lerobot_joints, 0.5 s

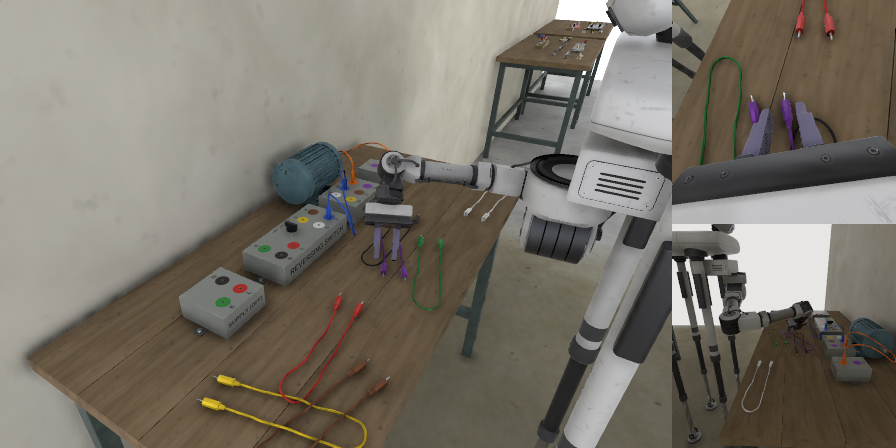R joints 85 76 -90 114 -58 90 -84, 577 -61 37, -28 65 -71, 91 41 2, 30. Torso joints 593. Base. Camera 232 741 646, 44 -73 -52, -86 -52 0
{"j1.pos": 84.8, "j2.pos": 76.5, "j3.pos": -90.0, "j4.pos": 113.7, "j5.pos": -57.8, "j6.pos": 90.4, "j7.pos": -84.1, "grip.pos": 27, "t1.pos": 593.3, "forward.pos": 0.0, "left.pos": 0.0, "turn_left.pos": 0.0}

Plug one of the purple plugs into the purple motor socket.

{"j1.pos": 84.8, "j2.pos": 75.0, "j3.pos": -92.3, "j4.pos": 114.2, "j5.pos": -59.9, "j6.pos": 88.6, "j7.pos": -83.5, "grip.pos": 19, "t1.pos": 593.3, "forward.pos": 0.0, "left.pos": 0.0, "turn_left.pos": 0.0}
